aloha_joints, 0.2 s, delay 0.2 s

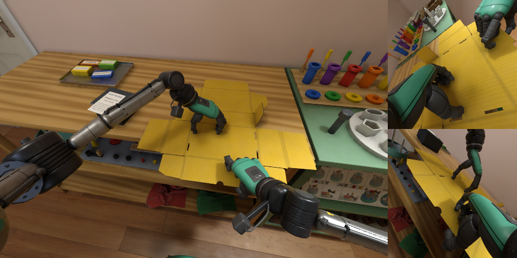R joints 41 58 -79 133 -2 -48 64, 372 -49 847, 25 17 -95, 81 51 30, 30, tips 17 15 107, 17 76 107, 6 43 74, -10 40 66, -22 39 60. L joints 54 28 -51 81 77 -70 -44, 525 47 877, 0 -1 -100, -19 98 -1, 64, tips 15 -6 124, 21 -85 125, 4 -84 125, -12 -87 122, -28 -89 109. Torso joints 283. Base. Head 10 43. Camera 114 14 1336, 66 13 -74, 17 -98 -1
[0.940, 0.484, -0.892, 1.415, 1.343, -1.224, -0.760, 0.67, 0.015, -0.006, 0.124, 0.021, -0.085, 0.125, 0.004, -0.084, 0.125, -0.012, -0.087, 0.122, -0.028, -0.089, 0.109, 0.707, 1.012, -1.374, 2.314, -0.031, -0.833, 1.121, 0.31, 0.017, 0.015, 0.107, 0.017, 0.076, 0.107, 0.006, 0.043, 0.074, -0.010, 0.040, 0.066, -0.022, 0.039, 0.060, 0.283, 0.000, 0.000, 0.000, 0.176, 0.750]

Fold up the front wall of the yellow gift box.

[0.925, 0.479, -0.901, 1.389, 1.339, -1.211, -0.778, 0.65, 0.015, -0.008, 0.124, 0.021, -0.084, 0.125, 0.004, -0.085, 0.125, -0.012, -0.087, 0.122, -0.028, -0.088, 0.109, 0.808, 0.970, -1.315, 2.341, 0.173, -1.006, 1.068, 0.31, 0.016, 0.016, 0.107, 0.016, 0.078, 0.108, 0.006, 0.043, 0.074, -0.010, 0.040, 0.065, -0.021, 0.039, 0.059, 0.282, 0.000, 0.000, 0.000, 0.176, 0.748]
